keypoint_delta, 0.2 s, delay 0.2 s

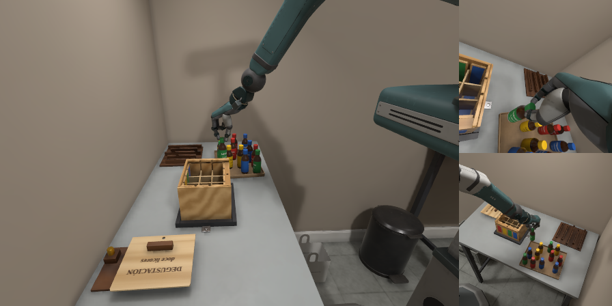R -30 284 752, 0 100 0, -84 0 55, 7, tips 15 31 124, 16 61 125, 6 44 68. Base. Camera 1254, 0 42 91, 100 1 0

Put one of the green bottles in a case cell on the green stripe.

R462425434495499504504499493t500503499i500498499m500500500
